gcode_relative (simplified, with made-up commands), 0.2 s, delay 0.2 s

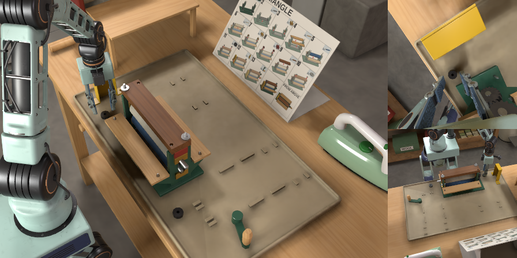R 330 312 65, -1 -1 -100, 97 -26 0, 45. Base. Camera -9 -695 1112, 37 55 -75, 83 -56 0

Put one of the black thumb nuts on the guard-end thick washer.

G91 G1 X0.5 Y0.1 Z-5.1 A0.1 B-0.1 C5.6 S45.4
